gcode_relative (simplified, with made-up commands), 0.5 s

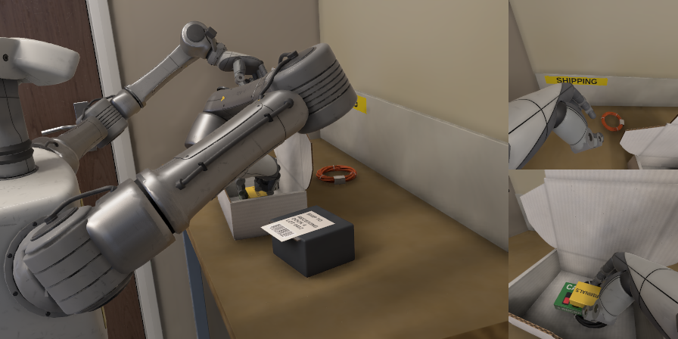R 545 166 59, 14 48 -87, 96 -29 0, 25, tips 14 21 134, 17 76 136, 7 49 68, -11 47 60. L 700 402 225, 1 -61 -79, -100 -2 0, 18, tips 15 -27 134, 17 -75 135, 7 -47 80, -11 -43 71. Base. Camera 14 -867 506, 43 84 -32, 87 -48 -9

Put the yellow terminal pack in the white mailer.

T1 G91 G1 X0.4 Y-0.2 Z-0.3 A0.0 B0.0 C0.0 S28.0
T1 M100 (thumb) 1.8 -12.1 2.1
T1 M100 (index) -0.9 12.6 2.8
T2 G91 G1 X-9.9 Y-36.9 Z-11.6 A0.0 B0.0 C0.0 S17.7
